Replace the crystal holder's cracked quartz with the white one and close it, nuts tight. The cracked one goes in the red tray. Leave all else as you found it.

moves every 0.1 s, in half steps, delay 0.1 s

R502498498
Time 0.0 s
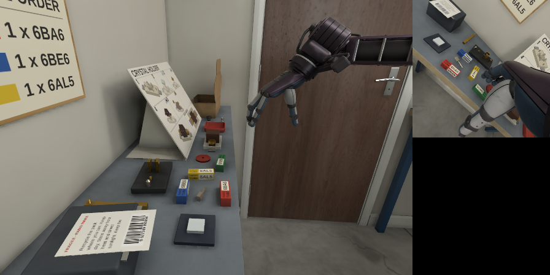C522 R540534374500600500400500500081t513490603i518589604m503590605r489590602l476588586e597497433

B504498499
B515494496
B530489491
B543484487
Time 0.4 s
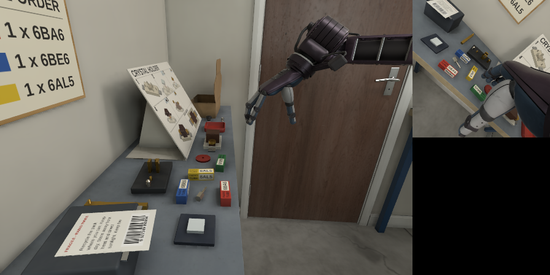C522 R536533377499600500400499501081t513490603i518589604m503590605r489590602l476588586e592497436

B551480485
B554478485
B551479486
B544483488
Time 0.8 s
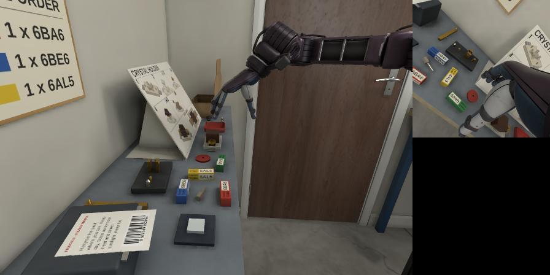C522 R515535393500600500400500506081t513490603i518589604m503590605r489590602l476588586e575497449

B532488490
B518493494
hold
hold
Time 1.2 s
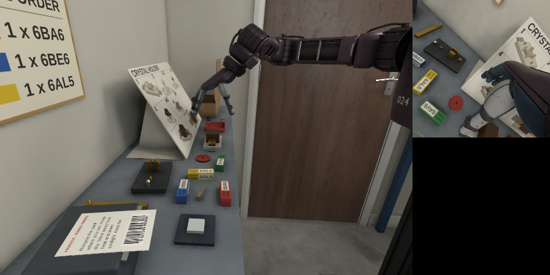C522 R507534399500600500400500507081t513490603i518589604m503590605r489590602l476588586e568497454

hold
hold
R496504501
hold
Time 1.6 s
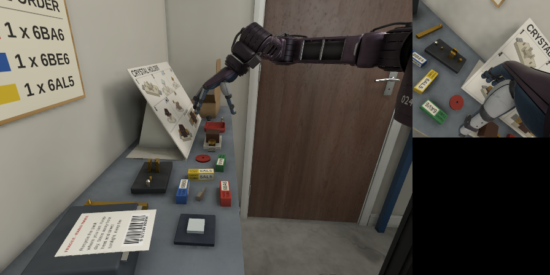C522 R507534399500600500400500507081t513490603i518589604m503590605r489590602l476588586e568497454

hold
hold
Rm500499500
Ri498500500m500484499r500491501l500498501
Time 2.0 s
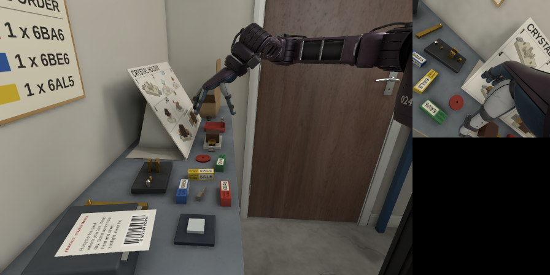C522 R507534399500600500400500507081t513490603i518589604m503589605r489590602l476588586e568497454

Ri496500500m500463488r500464495l502480506
Ri496500500m501453468r502446473l505455497
Ri497500500m502464463r502456456l506448473
Rm502483472l504466460
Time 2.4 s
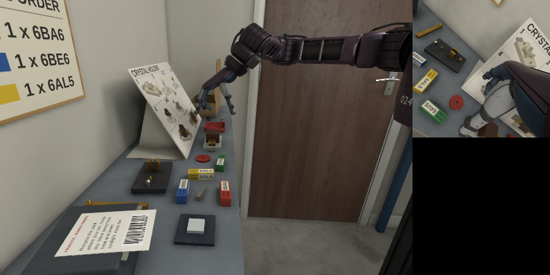C522 R507534399500600500400500508063t513490603i514589604m504541578r491537578l481544583e568497454

Rm501496488
Rm500499494l500500488
Rt500501500i500499500m500500496r500500495l500501495
R500504502t500512501i500489501
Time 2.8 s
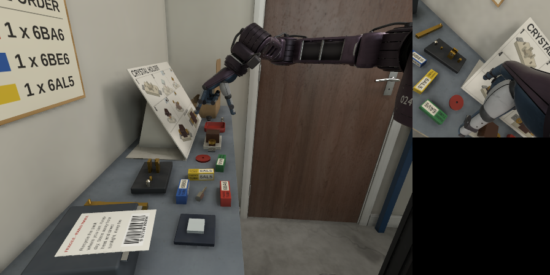C522 R507534399500600500400500508060t513490603i513588604m505537564r491533558l482532552e568497454

R502512508t500514501i500486501e508498509
R501522514t500514501i500485501e511492512
R500524518t500512500i500487500e513490514
R500526518t500513500i500487500e511490514
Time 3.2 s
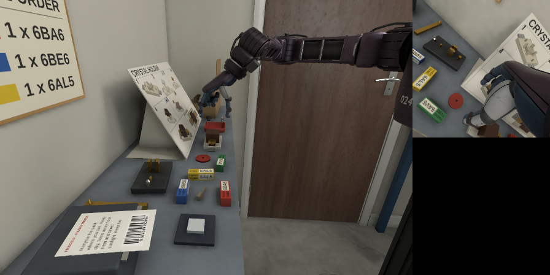C522 R507538401500600500400500508036t513506605i513571605m505537562r491533555l482533550e570496455

R500524518t500507500i500495500
R500526518t502524496i502479496m500500498r500501498l501500499
R500528518t500502500i500497500m500499500r500501500l501500500
R500526518t499501500m500500501l500500501
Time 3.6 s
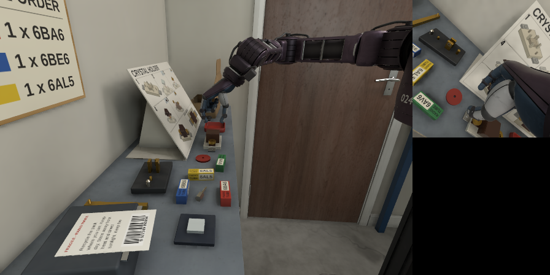C522 R507543405500600500400500507009t514524603i514554604m505537561r491534554l482533549e572497457

R500526518t499493501m500500501r500500501l500500501e508488510
R500526518e508488509
R500524518e510496508
R502526518e510510508
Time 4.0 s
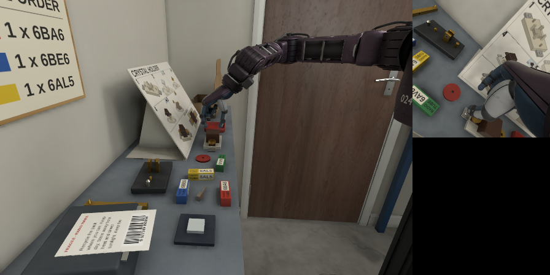C522 R506548409500600500400500508019t513517604i513561605m505537562r491534555l482533550e574496459

R500526520e512516510
R500526518e512518510
R500526518e509520506
R500524518
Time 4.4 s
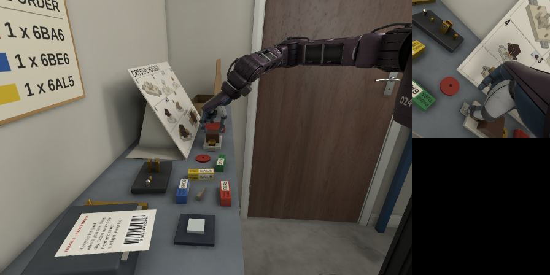C522 R506554413500600500400500508019t513517604i513561605m505537562r491534555l482533550e576499461

R500526518
R501530516
R501532514
R502536510
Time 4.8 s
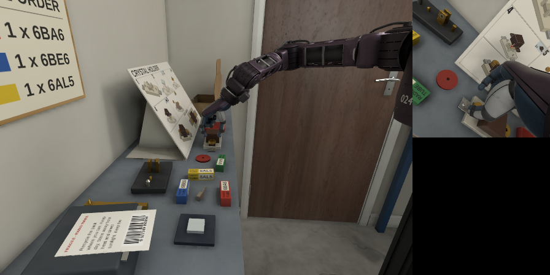C522 R506559417500600500400500508019t513517604i513561605m505537562r491534555l482533550e577502462

R501534504
R502526500
hold
R502504498
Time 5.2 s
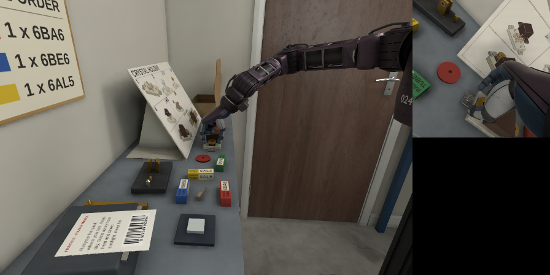C522 R506565417500600500400500508019t513517604i513561605m505537562r491534555l482533550e577504461

hold
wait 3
R501496496
hold
hold
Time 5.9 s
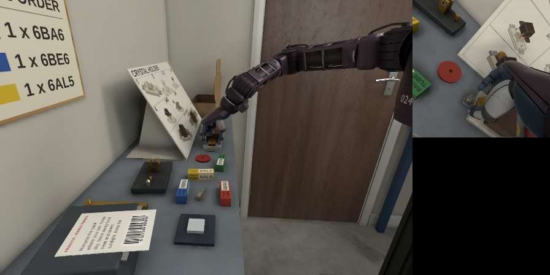C522 R506565417500600500400500508019t513517604i513561605m505537562r491534555l482533550e577504461

hold
R475502505500502502500
R453506512
R469506519
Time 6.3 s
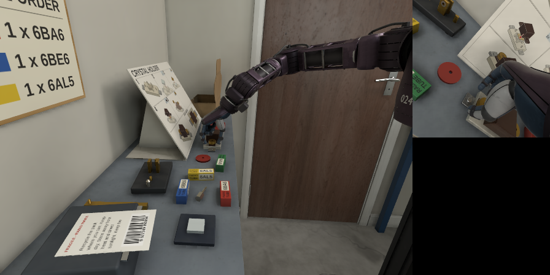C522 R503565418500600500400500508019t513517604i513561605m505537562r491534555l482533550e575505460

R505504523
R517500533t498501500
R512500538t495501500
R519500533t491501500
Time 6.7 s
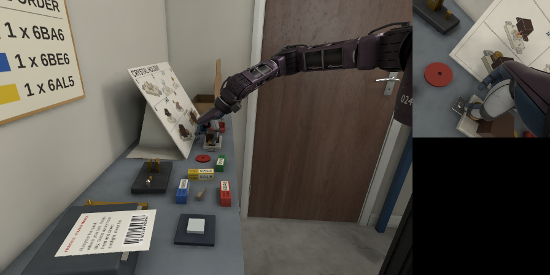C522 R502565422499600499400499508020t522516604i513561605m505537562r491534555l482533550e578505462

R533500522t489503500
R541500508502500500500t487508499e527494519
R539498492t496503499e519492514
R524498477t499501500
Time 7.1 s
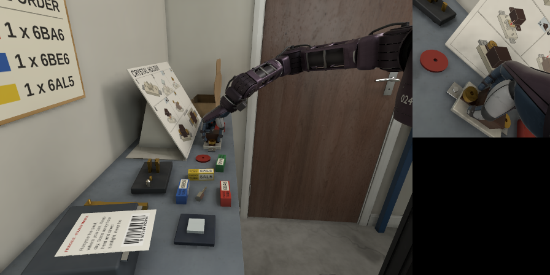C522 R508566426500600500400500509018t511518604i513561605m505537562r491534555l482533550e583504465

R507498468t502499500
R508500461
R512500461t502499500i501494500
R495498468i501491499
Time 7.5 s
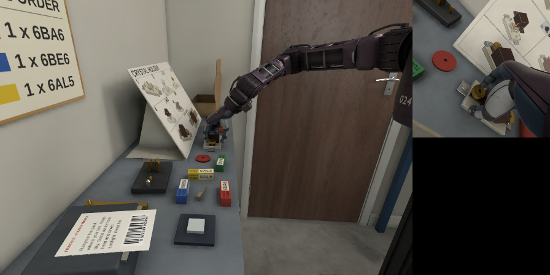C522 R510566421499600500400499509022t512518604i512568606m505537562r491534555l482533550e581505464

R469498480i501490499
R444498496i500496499
R439500511i500501500
R470500521
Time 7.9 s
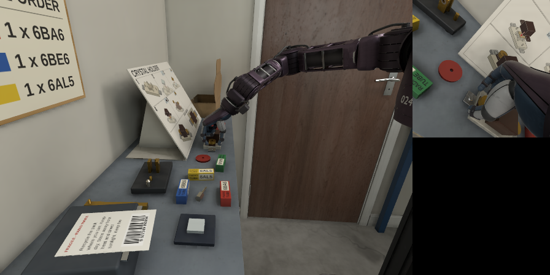C522 R503566418500600500400500508018t513517604i513559605m505536562r491534555l482533550e575505459

R505498525
R517498533t498501500e523488520
R512498538t494500500e522492518
R519500533t490499500e525492519
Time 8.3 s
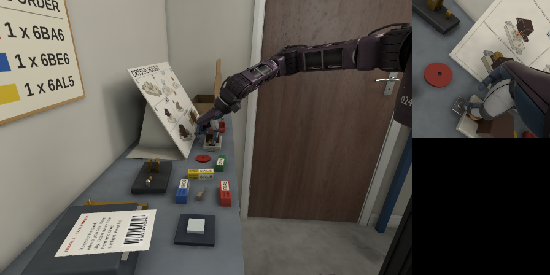C522 R502565421500600500400500508019t523517604i513561605m505536562r491534555l482533550e577504461

R535500521t489502500
R542500507t487507499
R541500491t495504499
R524498477t499502500
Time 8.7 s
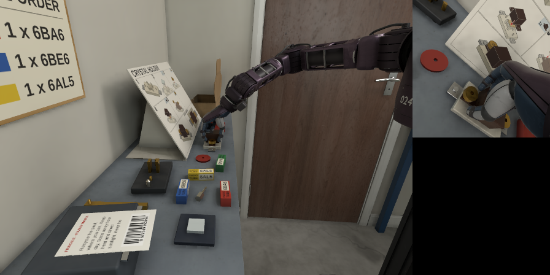C522 R508566426499600500400499509020t511517604i513561605m505536562r491534555l482533550e583504465

R507500468t502500500
R506500460i501497500
R512500459t502499500i502494500
R497500466i502492500
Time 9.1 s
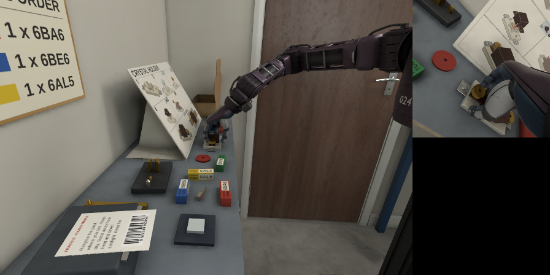C522 R510565420499600500400499509022t512517604i512568605m505536562r491534555l482533550e581505464

R469500480i501490499
R442498498i500497500
R437498511i499501500
R470498521
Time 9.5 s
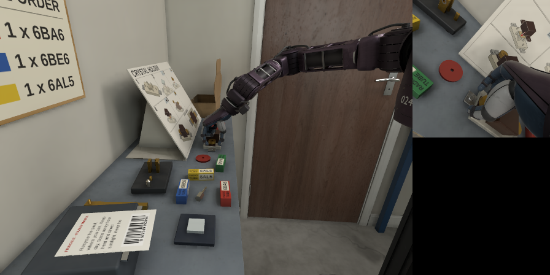C522 R503566418500600500400500508018t513517604i513559605m505536562r491534555l482533550e575505459

R507498525
R519498533t498501500i500501500e525490521
R512500538t494500500
R519500531t490500500
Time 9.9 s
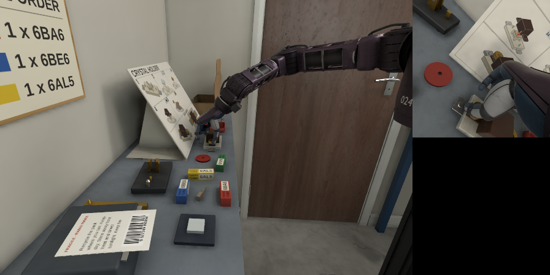C522 R502565422500600500400500508020t522516604i513561605m505536562r491534555l482533550e578504461

R533500520t489503500
R542500505t488508499
R539500492t497504500
R524500477t500501500
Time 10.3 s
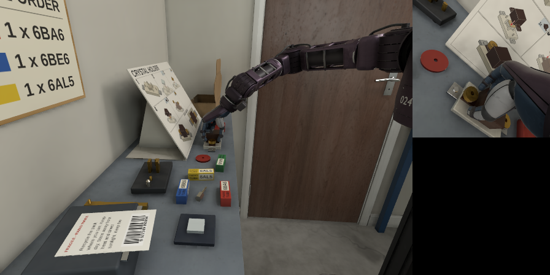C522 R508565425499600500400499509019t510517604i513562605m505536562r491534555l482533550e583504465

R507500468t503500500
R508500461i501496500
R512500461i502493500
R495500468t501499500i502491500
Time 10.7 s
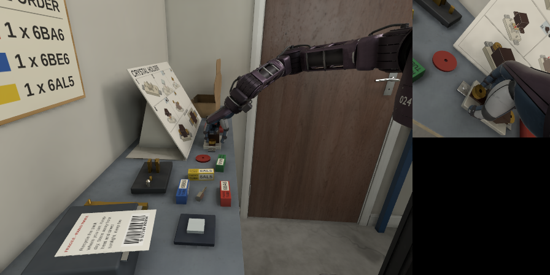C522 R510565420499600500400499509022t512518604i511568606m505536562r491534555l482533550e581505464

R469498480i501490499
R442498498i500496499
R439498511i500501500e471494478
R470498521e493492495
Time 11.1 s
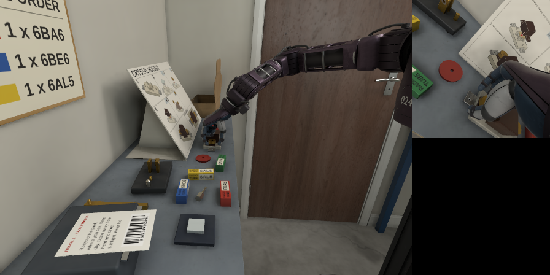C522 R503566418500600500400500508018t513517604i513559605m505536562r491534555l482533550e575505459

R507498523e515492513
R517498533t498501500
R512500538t494500500
R519500533t490500500
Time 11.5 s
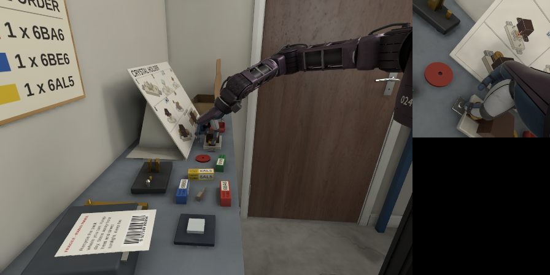C522 R502565422500600500400500508020t522516605i513561605m505536562r491534555l482533550e578504461

R533500520t489504500
R542500503t489508499
R539500492t498503499
R524498477t500501500
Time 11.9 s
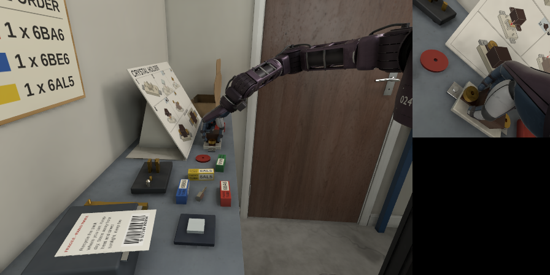C522 R508566425500600500400500509019t510517605i513561605m505536562r491534555l482533550e583504465

R507500468
R508500459t502499500
R512500461
R497498468i501491499
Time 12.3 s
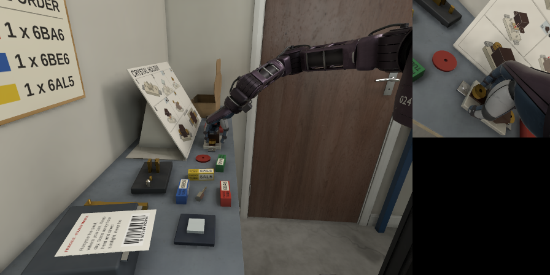C522 R510566420499600500400499509022t512518604i512568606m505536562r491534555l482533550e581505464

R469498480i501490499
R442498496i500496499e464494473
R437500511i500501500
R470498521
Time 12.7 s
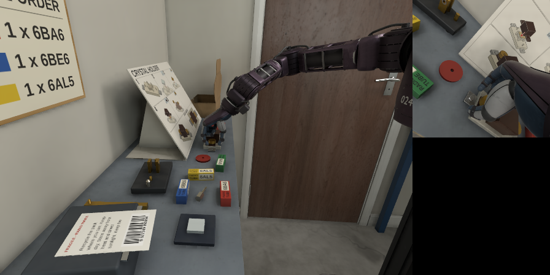C522 R503566418500600500400500508018t512517604i513559605m505536562r491534555l482533550e575504459

R507498525
R517498533i500501500
R512500538
R519500533t490499500
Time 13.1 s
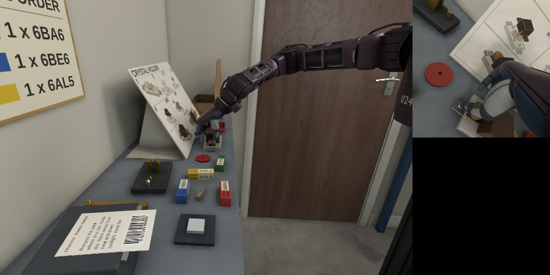C522 R502565421500600500400500508020t522516604i513561605m505536562r491534555l482533550e578504461

R531500520t489503500
R526500507t488508499
Rt497504500
R505498495t500501500
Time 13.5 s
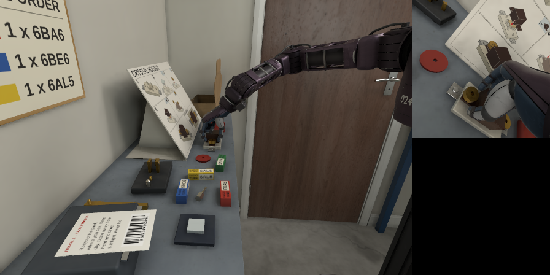C522 R506566425500600500400500509019t511517604i513561605m505536562r491534555l482533550e581504464

hold
hold
Rt501499500
R503498497
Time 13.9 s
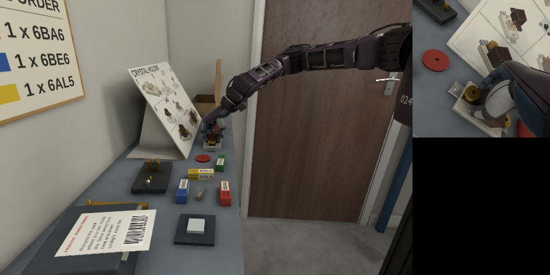C522 R507566425500600500400500509019t512518604i513561605m505536562r491534555l482533550e582504464

R516498497
R525498493
R519500482
R506500470
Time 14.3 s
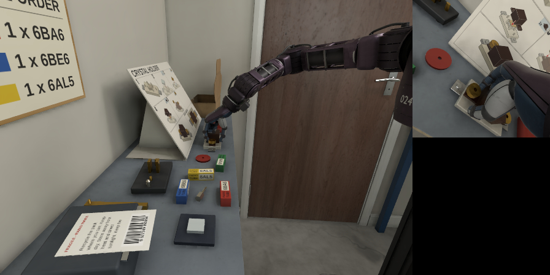C522 R509565425500600500400499509021t512517604i513564605m505536562r491534555l482533550e583504465

R508500461
R512498461i501494500
R495498468i501492500
R470500482i501491500e469496478
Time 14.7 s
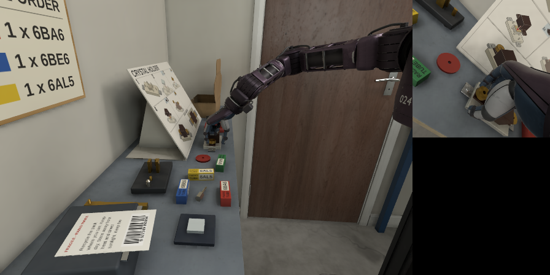C522 R510565418500600500400500508021t512517604i513565605m505536562r491534555l482533550e580505463

R442500498i500497500
R437500511i500501500
R469498519
R507498525
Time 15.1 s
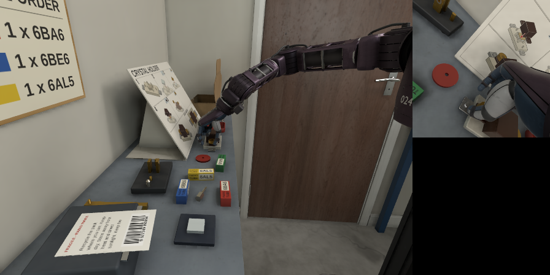C522 R500566419500600500400500508020t513516605i513560605m505536562r491534555l482533550e575505459

R517496533t498502500
R512498538
R519500533t490500500
R535500521t489502500
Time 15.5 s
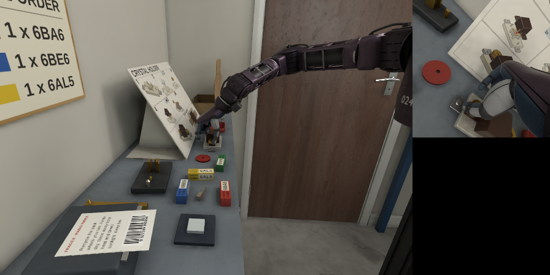C522 R502565423500600500400500508023t525513605i513561605m505536562r491534555l482533550e579504462

R543500509500500500500t488506499
R540500494t494504499
R522498477t499501500
R507498466
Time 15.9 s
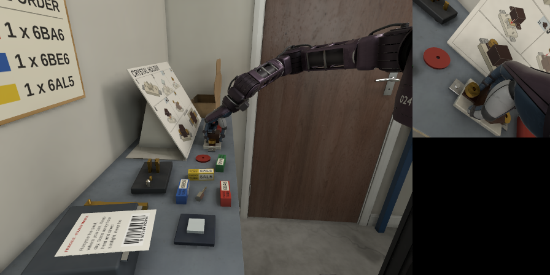C522 R509566425500600500400500509019t511518604i513562605m505536562r491534555l482533550e583505465

R508500459t502499500
R512500463i501494500
R496500470t501500500i501492499e481496488
R469498480i501491499
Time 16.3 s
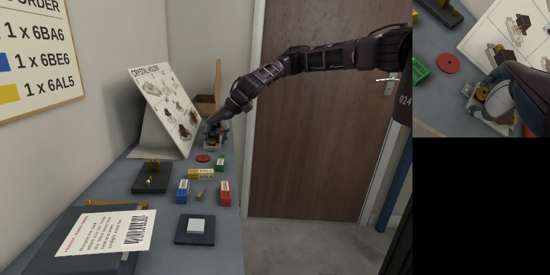C522 R510566419500600500400500508022t512517604i512566606m505536562r491534555l482533550e580505463

R442498496
R439500509i500501500
R470500521
R505498525
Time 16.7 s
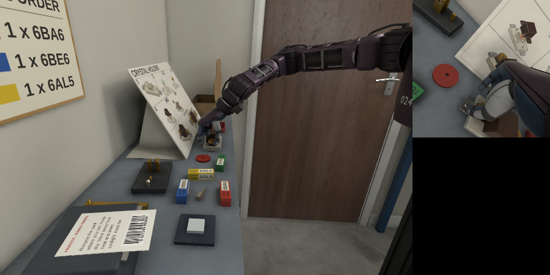C522 R500566419500600500400500508019t513517605i513560605m505536562r491534555l482533550e575505459

R519496533
R514498538t494499500
R519500533t490499500
R533500522
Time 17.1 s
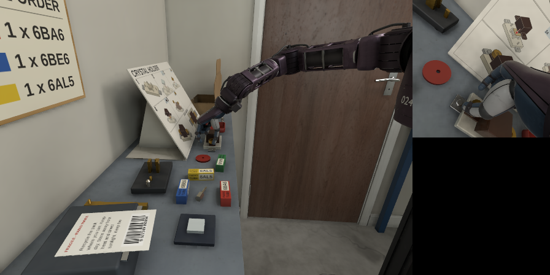C522 R503565423500600500400500508025t522511605i513561605m505536562r491534555l482533550e579505462

R542500505t488508499
R541500491t497504499
R524498477t499501500
R507498468t502499500
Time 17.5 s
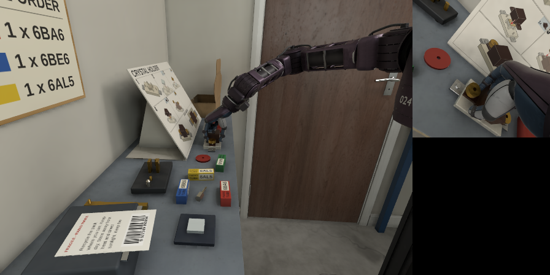C522 R509566425499600500400499509019t510518604i512563605m505536562r491534555l482533550e583505465

R506500460e483498489
R512500461t502499500i502494500
R495498468i502492500
R469498480i501490500
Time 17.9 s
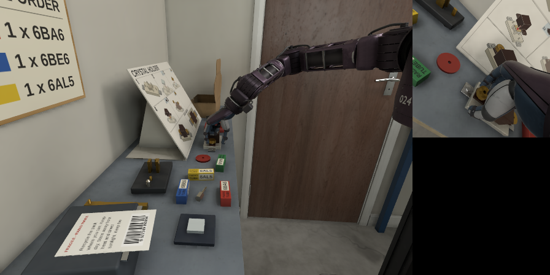C522 R510566418500600500400500508021t512517604i513565605m505536562r491534555l482533550e580505463

R442498498i500497500
R437500511i499501500
R470498521
R505498525
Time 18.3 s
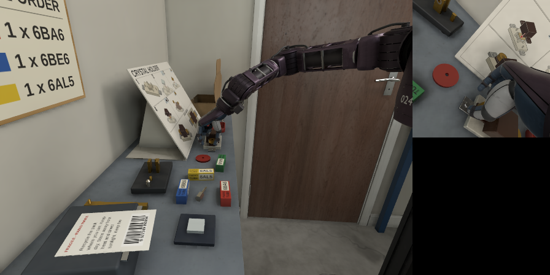C522 R500566419500600500400500508019t513517604i513560605m505536562r491534555l482533550e575505459

R519498533i500501500
R514500536t495501500
R519500531t491503500
R528500515t490508499
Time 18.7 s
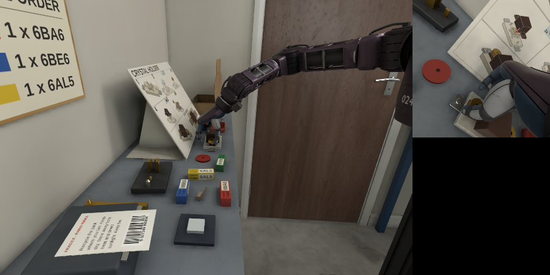C522 R503565424500600500400500509027t517509605i513561605m505536562r491534555l482533550e579505463

R525498491t495509499
R513494477t500507500i500495500e496490499
R504494479t502504500e491490496
Rt503504500i500494500e495498497
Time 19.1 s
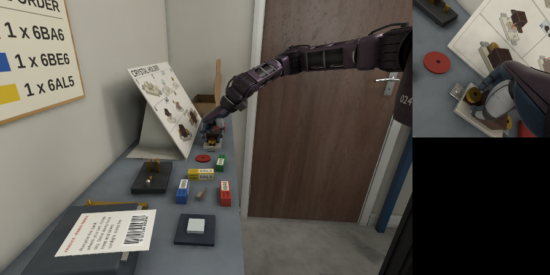C522 R506565423500600500400500509015t510521604i513560606m505536562r491534555l482533550e580504463

Rt502504500i500494500
Rt501504500i500494500
Rt500501499i500497499
Rt500505499i501493498m500500499r500500499l500500499
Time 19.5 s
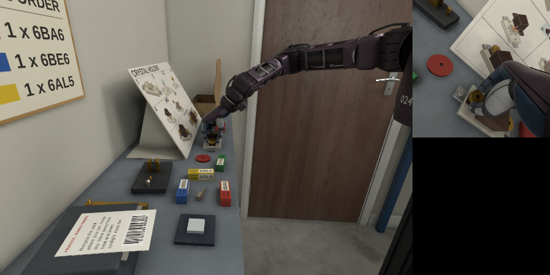C522 R506565423500600500400500509011t512523605i512555606m505536562r491534555l482533550e580504463

Rt501510497i502489496m500500497r500500497l500500498
R502500498t501512497i502489497l501500498
R502498498t501513497i502488497m500500497l501500498
R502494498m500500497r500500498l501500498
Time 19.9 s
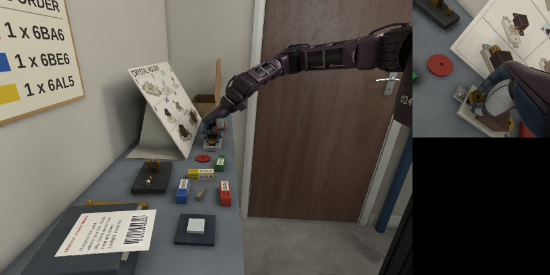C522 R506565422500600500400500508010t512523604i513554605m505537560r492534553l482533548e580504463

Rr500500498
Rm500500497r500500498l500500498
hold
Rm500500497r500500498l500500498
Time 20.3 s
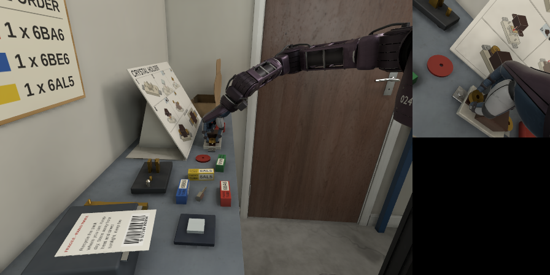C522 R506564422500600500400500508010t512523604i513554606m506537556r492534550l482533546e580504463

hold
R502490498
R502474498m500501498r500501498l500501499
R504466491
R508470482
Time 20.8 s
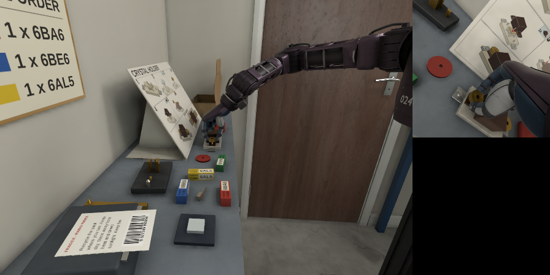C522 R506562422500600500400500508010t512523604i513554606m506537553r492534548l482534544e580503464

R520484459
R534492431
R539504422r500501499l500501499e475506481
R533520434e478512482
